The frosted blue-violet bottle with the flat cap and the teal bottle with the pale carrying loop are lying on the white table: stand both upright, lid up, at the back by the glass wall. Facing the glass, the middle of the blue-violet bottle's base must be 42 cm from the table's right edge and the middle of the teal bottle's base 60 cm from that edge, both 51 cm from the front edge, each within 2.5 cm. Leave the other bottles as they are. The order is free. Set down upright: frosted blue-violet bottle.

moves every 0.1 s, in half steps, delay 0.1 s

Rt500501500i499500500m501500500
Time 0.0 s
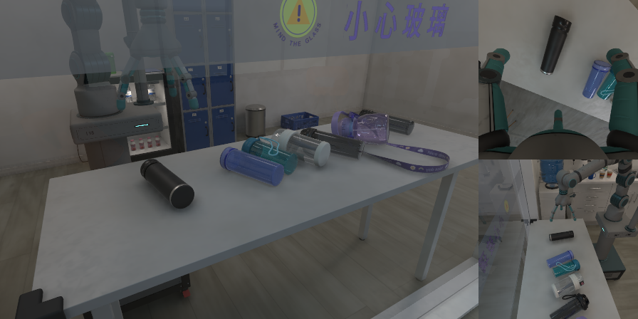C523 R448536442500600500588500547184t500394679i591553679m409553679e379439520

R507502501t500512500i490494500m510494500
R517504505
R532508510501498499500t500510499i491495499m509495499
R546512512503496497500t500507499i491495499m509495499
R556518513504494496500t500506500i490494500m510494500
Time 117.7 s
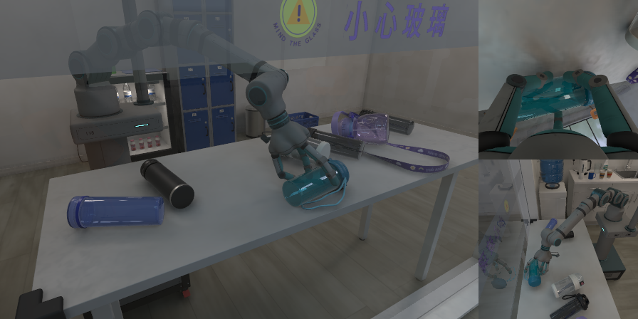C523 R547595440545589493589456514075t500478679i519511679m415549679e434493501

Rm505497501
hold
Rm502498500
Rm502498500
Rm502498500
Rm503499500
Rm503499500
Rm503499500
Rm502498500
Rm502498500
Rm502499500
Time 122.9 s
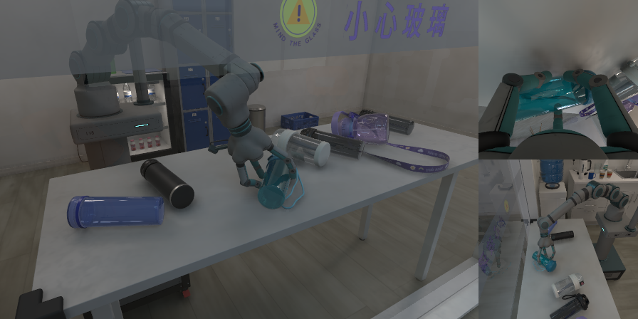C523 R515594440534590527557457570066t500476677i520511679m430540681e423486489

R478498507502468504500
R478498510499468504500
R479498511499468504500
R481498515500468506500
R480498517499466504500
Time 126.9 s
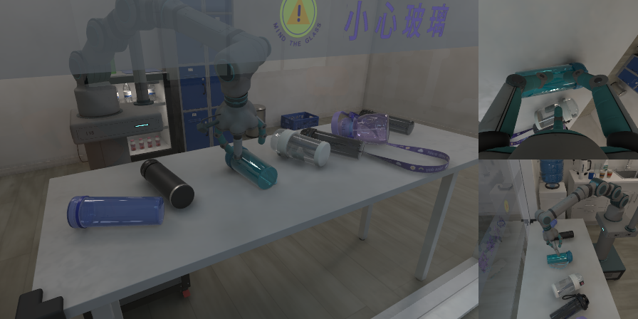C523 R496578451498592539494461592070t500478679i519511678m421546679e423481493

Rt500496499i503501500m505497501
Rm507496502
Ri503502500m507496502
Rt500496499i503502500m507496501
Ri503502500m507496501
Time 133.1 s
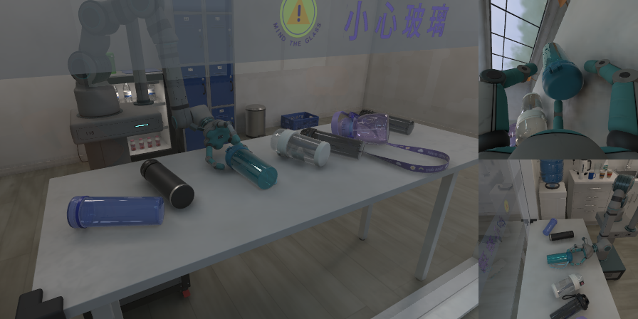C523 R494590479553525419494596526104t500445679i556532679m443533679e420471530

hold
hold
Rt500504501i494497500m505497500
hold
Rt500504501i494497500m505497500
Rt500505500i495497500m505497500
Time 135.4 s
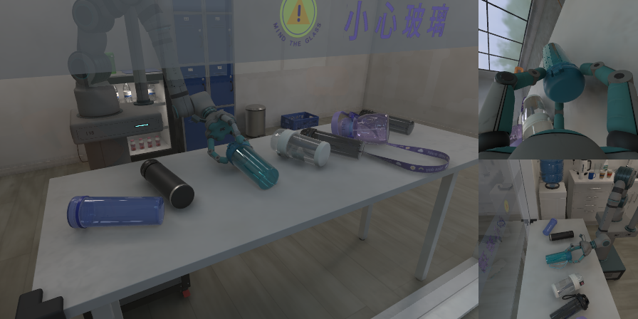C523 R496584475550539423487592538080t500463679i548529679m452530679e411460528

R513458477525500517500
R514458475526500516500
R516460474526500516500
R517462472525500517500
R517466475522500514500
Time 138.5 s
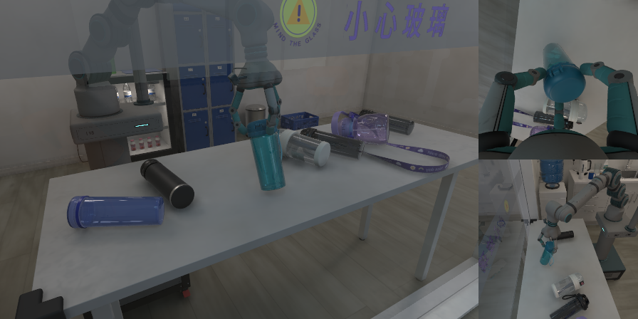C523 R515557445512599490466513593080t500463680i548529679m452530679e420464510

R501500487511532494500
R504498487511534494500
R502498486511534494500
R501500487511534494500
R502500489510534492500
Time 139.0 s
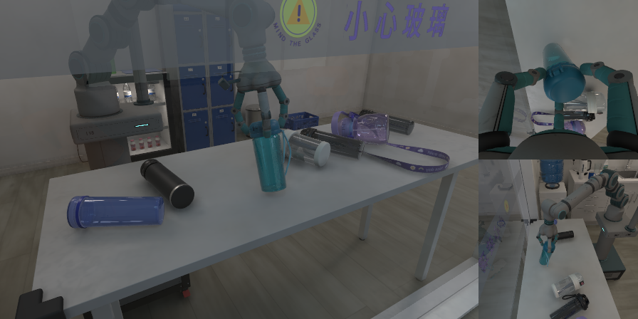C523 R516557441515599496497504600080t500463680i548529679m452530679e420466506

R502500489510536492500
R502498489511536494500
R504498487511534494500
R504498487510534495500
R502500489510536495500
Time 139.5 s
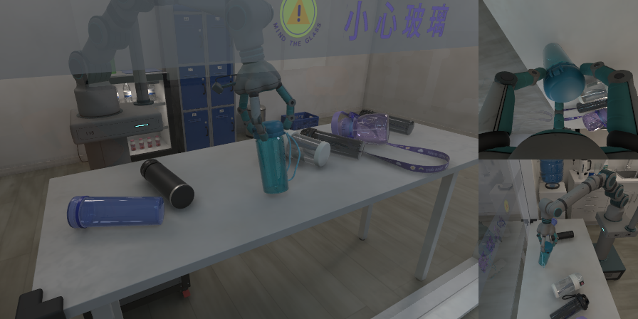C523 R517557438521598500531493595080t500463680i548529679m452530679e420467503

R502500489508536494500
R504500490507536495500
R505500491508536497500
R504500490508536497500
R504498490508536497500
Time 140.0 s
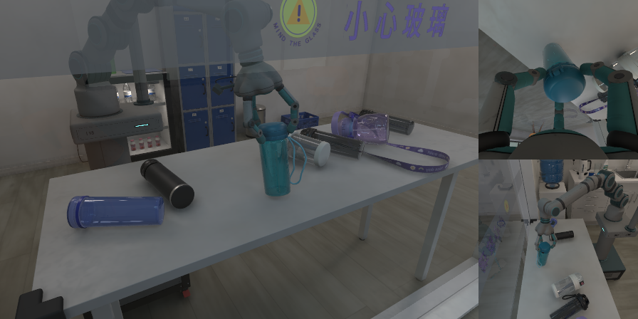C523 R518558435524597500562485577080t500463680i548529679m452530679e420468502

R505498491508536497500
R507500490508536497500
R507500490507536495500
R505500491505536497500
R505498491507536498500
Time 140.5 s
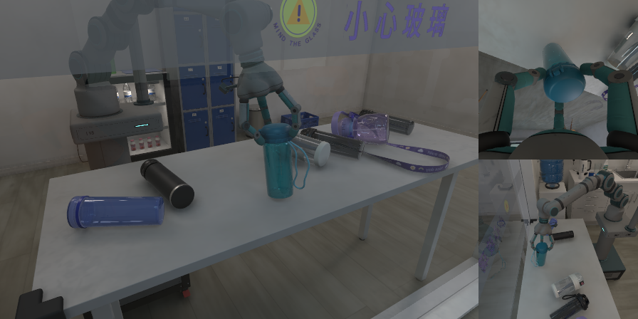C523 R520558432527596498584477549080t500463680i548529679m452530679e420469501

R507500493507536498500
R508500491507536498500
R510498492506536500500
R508500491506536500500
R510500492506536500500
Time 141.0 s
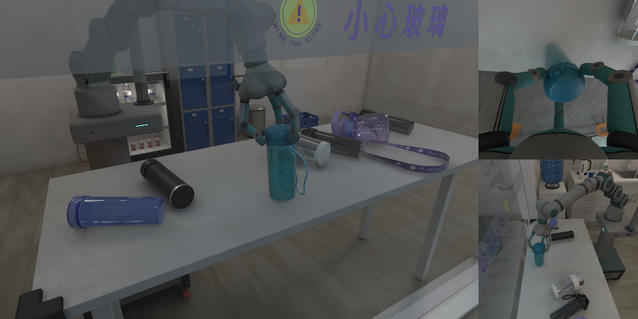C523 R522558430526596495596474512080t500463680i548529679m452530679e422472500

R510500492506536500500
R510500492506536500500
R511498491506536500500
R512500492504536501500
R512498492504536501500
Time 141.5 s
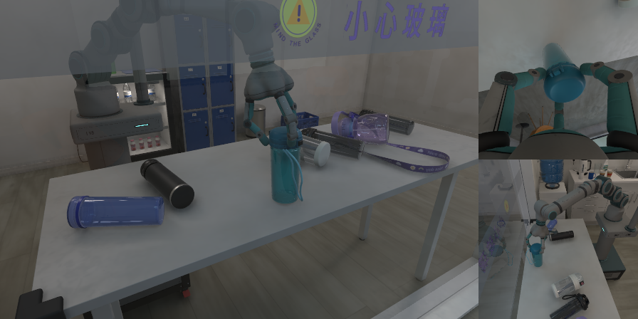C523 R524558427524597492595475479080t500463680i548529679m452530679e424475500

R511500491503534500500
R511500491503532500500
R511500491501526501500
R508500494501520501500
R508498494501514501500
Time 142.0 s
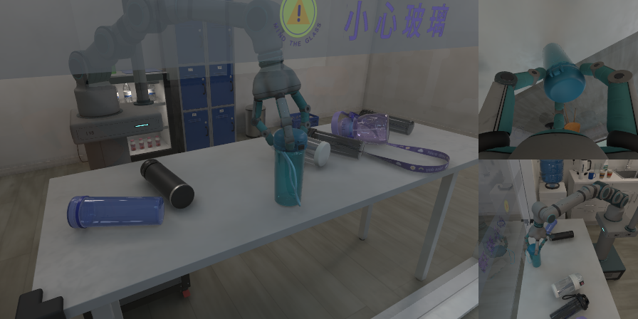C523 R527559425519597488585477452080t500463680i548529679m452530679e429483499

R505498494500508500500
R503500497
hold
R500498500500500500500
hold
hold
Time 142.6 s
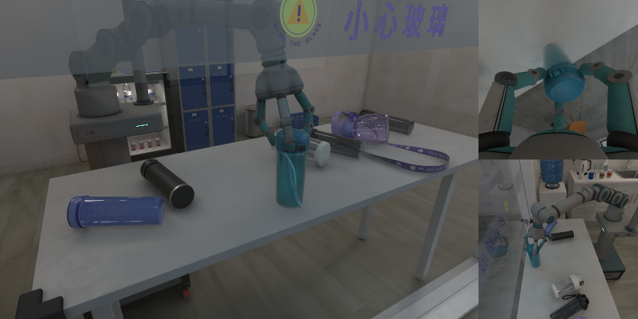C523 R528558424518597487582478447080t500463680i548529679m452530679e430487498

R500502500
R500504500
R500504500
R500504500
hold
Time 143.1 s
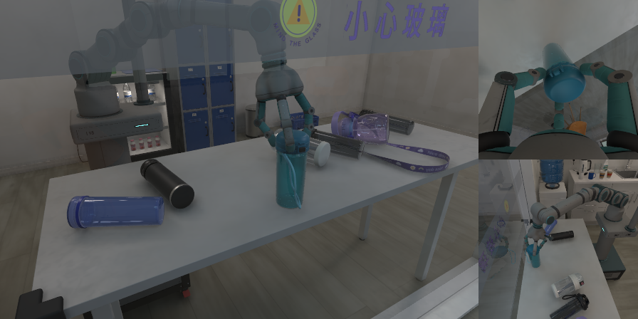C523 R528560424518597487582478447080t500463680i548529679m452530679e430487498

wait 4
R500500500
hold
hold
Rt500496500i503502500m497502500
Rt500497499i505503500m495503500
R500500500t500497499i505503500m495503500
Rt500497500i502501500m498501500
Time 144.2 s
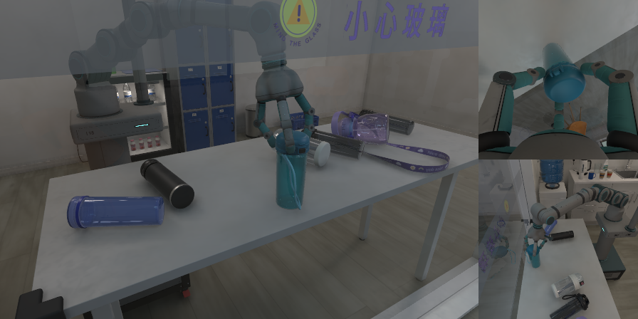C523 R528560424518597487582478447085t500461679i550530679m450532679e430487498

Rt500498500i500499500m500499500
Rm501498499
Rt500501500
Rt500501500m500498500
Ri500499499
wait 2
Rt500495500i504503500m496502500
R500500500
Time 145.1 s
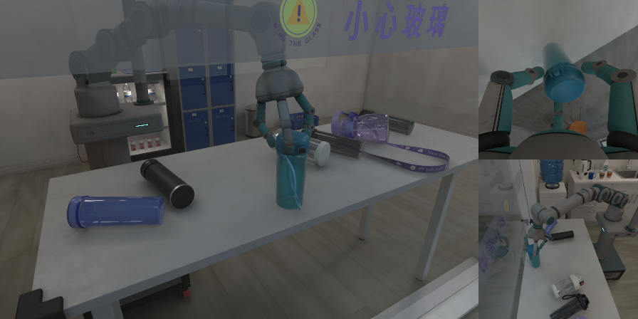C523 R528560424518597487582478447088t500459679i552530679m448530679e430487498

Rt500495500
Rt500494500
Rt500494500
Rt500495500
hold
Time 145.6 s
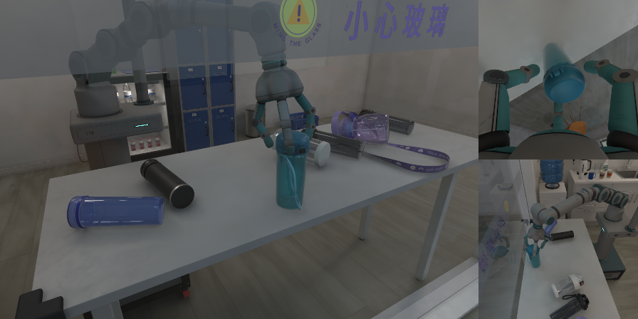C523 R528560424518597487582478447100t500449679i556532679m444532679e430487498

hold
hold
R500492500
R500482500
R497470500
R496460502501502501500
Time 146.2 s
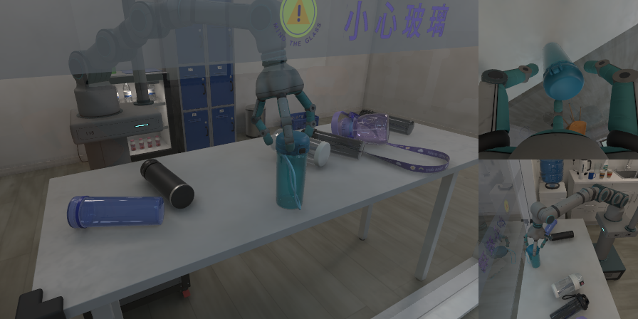C523 R528557424518597487582478447101t500447679i556532679m444532679e430486498

R492450500503504500500
R484448499506504500500
R473448500510512501500
R460456499517520502500
R449466497521524503500
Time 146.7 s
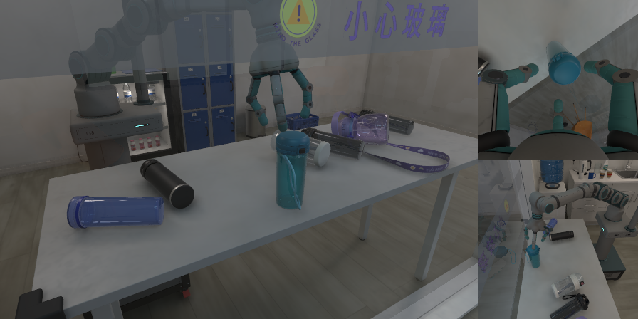C523 R524544424517598492577481440101t500447679i556533679m444532679e429484498

R437476495523524504500
R430484494521522503500
R424488491520520502500
R422494491517518502500
R420498490514516502500
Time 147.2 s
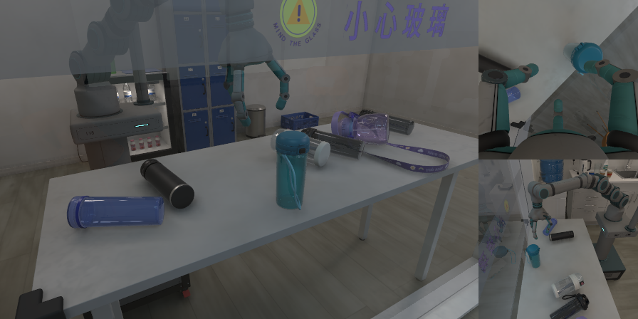C523 R505539423516598508563496422101t500447679i556533679m444532679e420475493

R426498490511512502500
R434500489509510502500
R443502492507506501500
R453500493504504501500
R464498495503504503500
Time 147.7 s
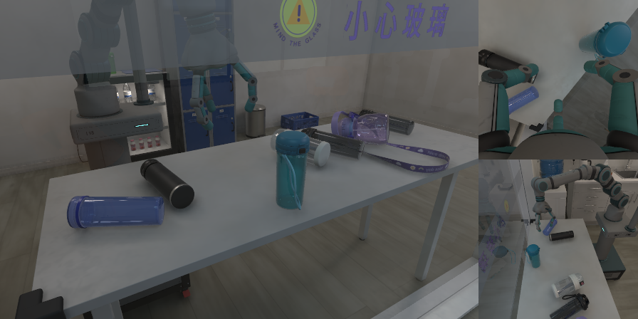C523 R487539421517598515555503416101t500447679i556533679m444532679e408463493

R474500496
R486502498501500501500
hold
hold
hold
R483500498503504500500
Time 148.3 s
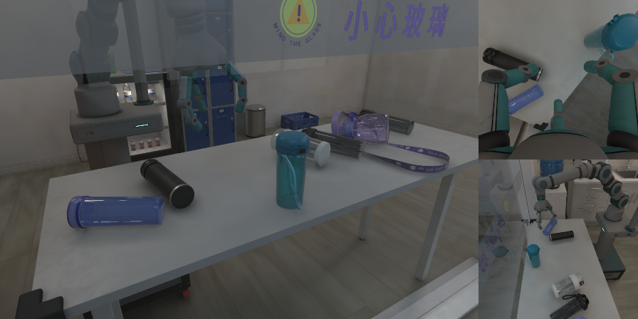C523 R482539420516597516554505416101t500447679i556533679m444532679e405461493

R463502493504506498500
R444504487507512498500
R430508485511516499500
R420510482517522499500
R415512480520526499500
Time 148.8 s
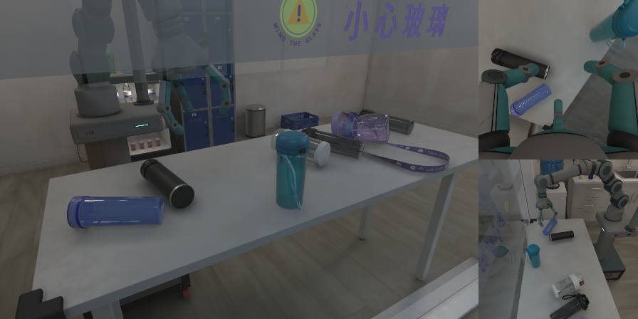C523 R470540418518596520546509412101t500447679i556533679m444532679e399457492

R415514480521528497500
R420514479521532497500
R424516480521532497500
R427516483522534496500
R431518484525534496500
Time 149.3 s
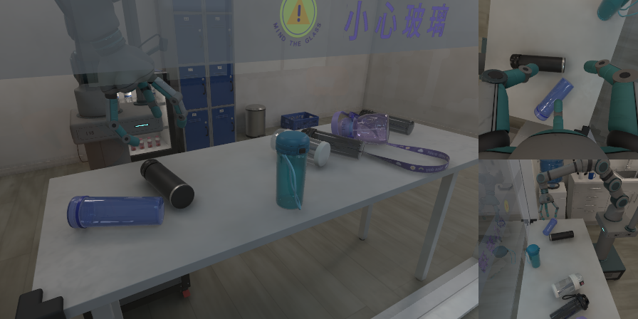C523 R446545412530590532517528406101t500447679i556533679m444532679e386456485

R435520482525534496500
R437522484522536496500
R440522483522536496500
R441524485524536494500
R443526486525538493500
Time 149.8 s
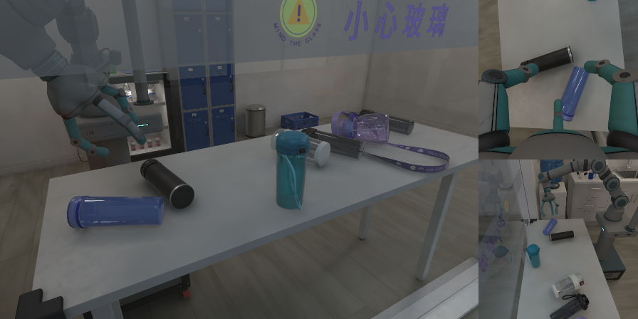C523 R431549408545581538490547413101t500447679i556533679m444532679e378457479

R447526487524538492500
R450528487524538492500
R451530488524538492500
R453532490524540492500
R456532490524540492500
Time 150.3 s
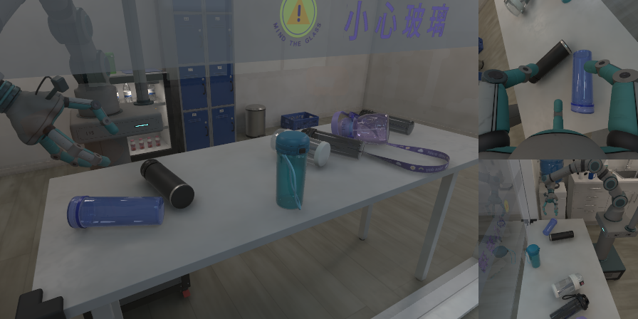C523 R417557405565567536465568435101t500447679i556533679m444532679e368460473

R457534491524538492500
R460536491523538489500
R463538491522540487500
R466542493523540489500
R470542495522538490500
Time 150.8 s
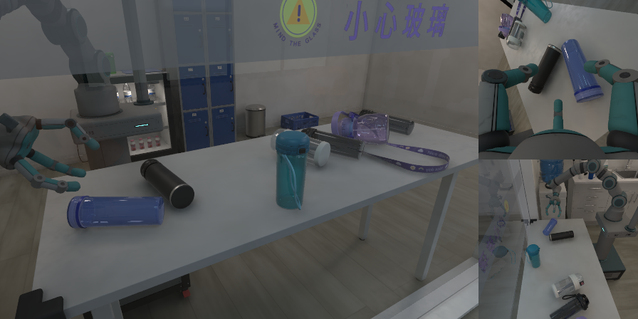C523 R406566401582553521454583469101t500447679i556533679m444532679e357464470

R474544496518534489500
R479544497515530489500
R487542499511520494500
R493534499505510497500
R496520499
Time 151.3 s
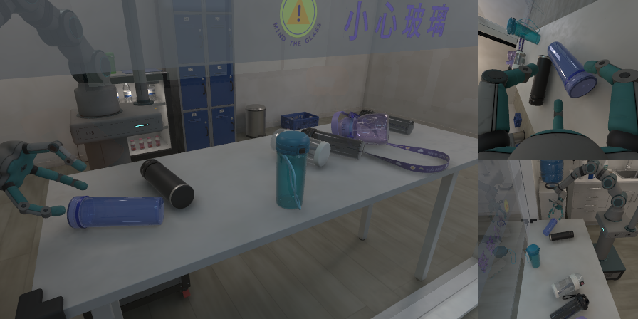C523 R400578399590543504457590497101t500447679i556533679m444532679e350469466

hold
hold
hold
R503506500
R504514498
R505524497
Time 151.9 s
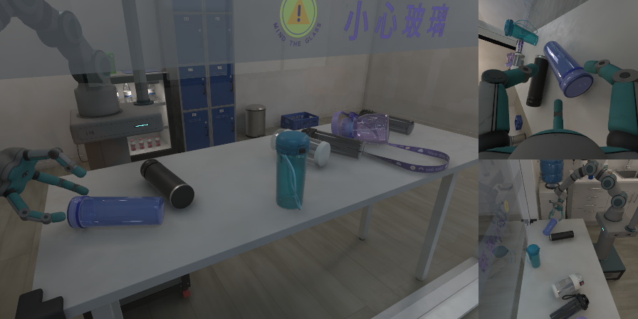C523 R399581399590543503457590498101t500447679i556533679m444532679e349471465

R505530497
R508534500
R508532500
R506524500
R504518501
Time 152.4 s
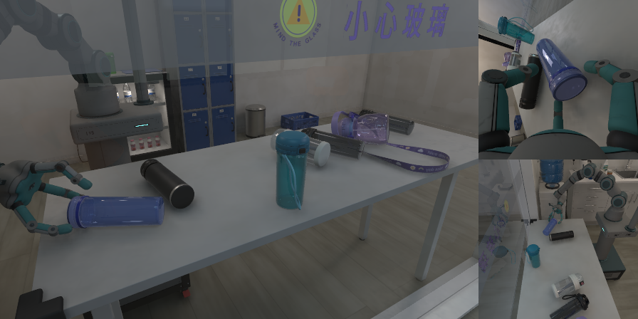C523 R401589399590543503457590498101t500447679i556533679m444532679e350477461

hold
hold
hold
R500500500
Rt500505501i495497500m506497500
hold
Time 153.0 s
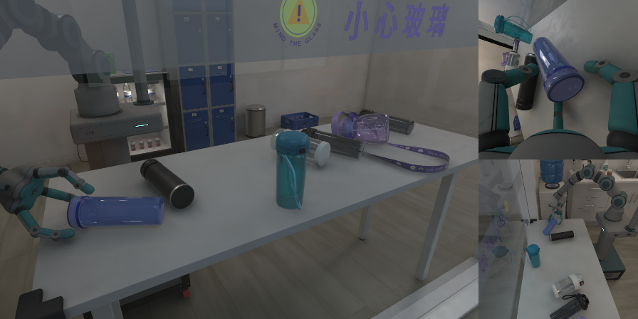C523 R402592399590543503457590498101t500447679i556532679m444532679e350478461

Rt500505500i495497500m505497500
Rt500507500i496497500m505497500
Ri496497500m505497500
Rt500506499i496497500m505497500
Rt500505499i496498500m505497500
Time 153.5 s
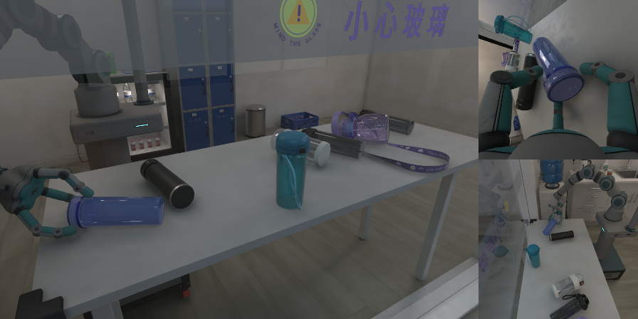C523 R402592399590543503457590498082t500458680i548528679m453527679e350478461

Ri496498500m504497500
Ri496498500m503498500
Ri496498500m505497499
Ri495498500m506497499
Ri495497499
Rt500502500i494497499m507498499
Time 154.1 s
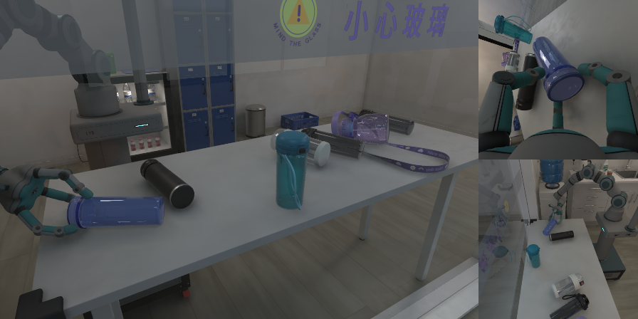C523 R402592399590543503457590498075t500461679i546526680m456524679e350478461

hold
R503496500500500503500t500503500i493498499m507499499
R503490500500500506500
R504484501500500508500
R506480500499500513500
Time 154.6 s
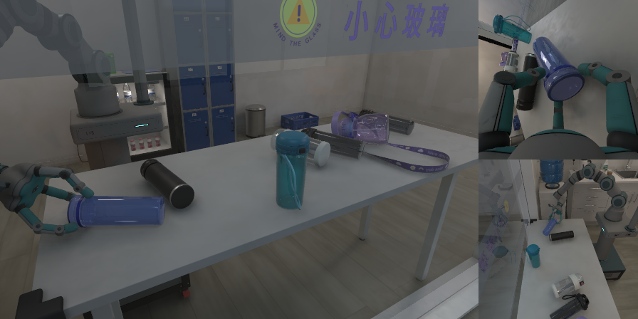C523 R402590399589545503455589499074t500462679i546526680m457525680e351477461

R508472500499498516500
R513466501500498518500
R518462500498500523500
R518460500499500526500
R524456500499500528500
